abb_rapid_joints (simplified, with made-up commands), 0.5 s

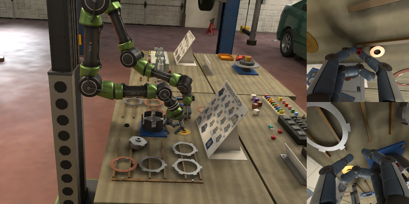R joints -3 -11 102 -3 -55 -157, 450 -175 891, -4 20 -98, -97 25 9, 0, tips 0 -20 145, 12 17 147, -12 -21 97. L joints -20 16 63 -36 -76 -72, 572 95 843, 15 -14 -98, 26 96 -10, 0, tips 0 11 145, 12 -9 147, -12 22 97. Torso joints 781. Base. Camera 296 -1569 1650, 3 92 -40, 100 -1 5
T_ROB_R: MoveAbsJ [-3.3,-10.9,102.2,-2.5,-55.1,-157.3], v10, fine, tool0;
T_ROB_R: g_MoveTo 0.2;
T_ROB_R: Set_thumb [0.0,-19.5,145.3];
T_ROB_R: Set_index [11.5,16.9,146.7];
T_ROB_R: Set_middle [-11.5,-21.2,97.2];
T_ROB_L: MoveAbsJ [-20.3,16.0,62.7,-36.5,-75.9,-72.4], v10, fine, tool0;
T_ROB_L: g_MoveTo 0.0;
T_ROB_L: Set_thumb [0.0,11.1,145.5];
T_ROB_L: Set_index [11.5,-9.5,147.1];
T_ROB_L: Set_middle [-11.5,21.7,97.5];
Set_torso [780.8];
Set_base [0.0,0.0,0.0];

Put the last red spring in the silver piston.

T_ROB_R: g_MoveTo 44.1;
T_ROB_R: Set_thumb [0.0,-33.3,129.2];
T_ROB_R: Set_index [11.5,31.9,130.7];
T_ROB_R: Set_middle [-11.5,26.8,130.1];
T_ROB_L: MoveAbsJ [-20.3,14.7,69.3,-35.8,-80.1,-75.6], v60, fine, tool0;
T_ROB_L: g_MoveTo 0.1;
T_ROB_L: Set_thumb [0.0,10.2,145.4];
T_ROB_L: Set_index [11.5,-4.6,145.1];
T_ROB_L: Set_middle [-11.5,21.1,96.9];
Set_base [0.2,0.1,0.0];
